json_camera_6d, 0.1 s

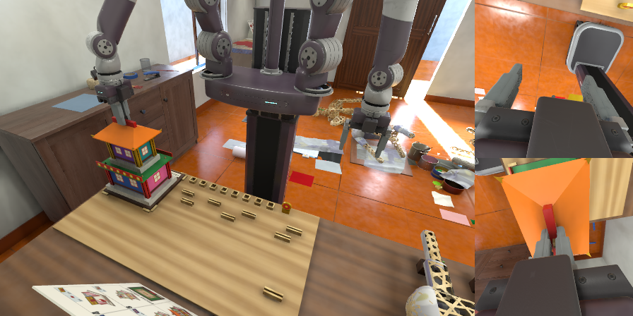R -372 -125 773, -1 82 57, -42 52 -74, 11. L 384 -30 743, -1 82 57, -91 -24 34, 94. Base. Camera 1384, 1 -82 -58
{"right": {"position": [-0.372, -0.125, 0.773], "rotation": [0.908, 0.245, -0.340, -0.419, 0.519, -0.745], "gripper": 0.011}, "left": {"position": [0.384, -0.030, 0.743], "rotation": [-0.415, 0.516, -0.750, -0.910, -0.240, 0.338], "gripper": 0.094}, "base": [0.000, 0.000, 0.000]}

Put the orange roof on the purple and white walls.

{"right": {"position": [-0.372, -0.125, 0.774], "rotation": [0.908, 0.245, -0.340, -0.419, 0.520, -0.744], "gripper": 0.030}, "left": {"position": [0.384, -0.030, 0.743], "rotation": [-0.415, 0.516, -0.749, -0.910, -0.239, 0.339], "gripper": 0.094}, "base": [0.000, 0.000, 0.000]}
